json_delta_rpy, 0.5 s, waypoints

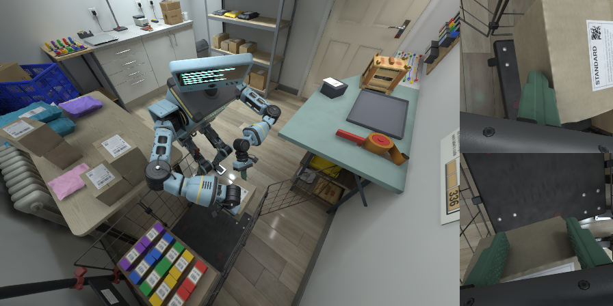R 569 -326 654, -18 -9 -98, -97 -14 19, 66. L 534 -126 666, 46 -37 -81, -20 -93 31, 0. Base. Camera 803 -523 1490, -44 46 -77, 74 68 -2

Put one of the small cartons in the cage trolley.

{"right": {"position": {"x": -9.7, "y": 5.6, "z": -116.8}, "rotation": {"roll": 0.1, "pitch": -0.3, "yaw": 0.6}}, "left": {"position": {"x": -7.3, "y": -18.4, "z": -111.1}, "rotation": {"roll": -2.5, "pitch": 3.5, "yaw": -2.1}}, "base": {"forward": -0.1, "left": 0.1, "turn_left": 0.0}}
